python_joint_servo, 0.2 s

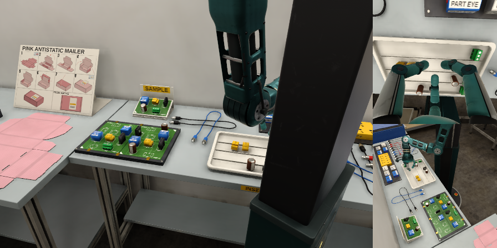R joints 98 7 99 43 -108 94, 108 -332 84, 2 0 -100, -100 -2 -2, 30, tips 0 -24 153, 20 12 152, -20 12 152. Torso joints 836. Base. Camera -211 431 534, 60 -64 -49, -73 -68 -1
arm.servo_j([1.713, 0.119, 1.728, 0.753, -1.886, 1.637])
arm.gripper.move(0.030)
arm.move_thumb(0.000, -0.024, 0.153)
arm.move_index(0.020, 0.012, 0.152)
arm.move_middle(-0.020, 0.012, 0.152)
torso.move(0.836)
base.move(0.000, 0.000, 0.000)

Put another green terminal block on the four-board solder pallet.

arm.servo_j([1.838, 0.255, 1.546, 0.725, -1.905, 1.536])
arm.move_index(0.020, 0.011, 0.153)
arm.move_middle(-0.020, 0.011, 0.153)
